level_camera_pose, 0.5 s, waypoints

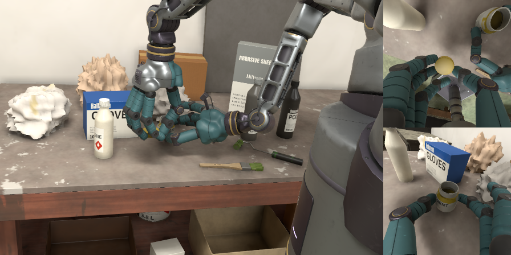R -23 607 1359, -87 33 36, 32 -16 93, 57, tips 0 -45 232, 37 125 232, 0 41 234, -37 125 232. L -62 536 1182, 0 100 -1, 82 0 57, 42, tips 0 29 231, 37 -38 234, 0 -41 235, -37 -1 230. Camera 1450, 4 40 92, 100 -10 0
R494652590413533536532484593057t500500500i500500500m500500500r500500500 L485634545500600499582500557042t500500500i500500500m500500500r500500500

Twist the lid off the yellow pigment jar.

R494659592413533537533483593042t500523494i500500499m500463487r500500499 L483645544500600500597500526027t500481493i500516496m500516496
